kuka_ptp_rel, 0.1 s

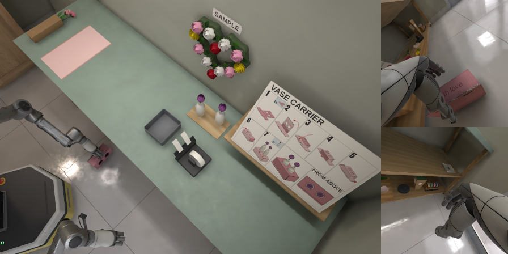R joints 34 55 -25 113 34 -93 61, 658 -388 613, 0 0 -100, 93 -38 0, 55, tips 13 15 134, 25 87 135, 7 87 135, -11 87 131. L joints 27 44 -81 75 43 -7 6, 504 256 139, 0 0 -100, -63 78 0, 104, tips 9 10 133, 25 -112 135, 7 -113 135, -11 -113 131. Torso joints 360. Base. Camera 1006 -508 1930, 12 38 -91, 95 -30 0

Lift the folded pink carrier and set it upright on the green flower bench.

L: PTP_REL {A1 0.38, A2 -0.99, A3 -1.11, A4 -1.98, A5 0.84, A6 1.27, A7 -0.39}
